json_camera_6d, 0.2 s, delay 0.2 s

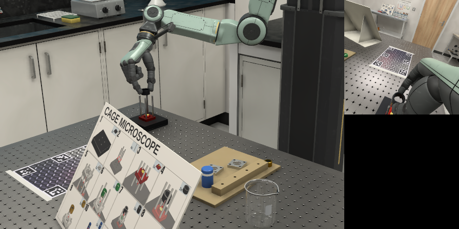R -92 -89 1725, 24 97 5, -76 22 -61, 13, tips 20 33 149, 21 78 150, 8 54 78, -13 50 69. Camera 660, -3 -93 -36
{"arm": {"position": [-0.092, -0.089, 1.725], "rotation": [0.602, -0.108, -0.791, -0.762, 0.219, -0.610], "gripper": 0.013, "thumb": [0.020, 0.033, 0.149], "index": [0.021, 0.078, 0.150], "middle": [0.008, 0.054, 0.078], "ring": [-0.013, 0.050, 0.069]}}

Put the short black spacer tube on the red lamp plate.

{"arm": {"position": [-0.090, -0.053, 1.739], "rotation": [0.602, -0.108, -0.791, -0.762, 0.220, -0.610], "gripper": 0.000, "thumb": [0.020, 0.039, 0.147], "index": [0.022, 0.072, 0.149], "middle": [0.008, 0.054, 0.078], "ring": [-0.013, 0.050, 0.069]}}
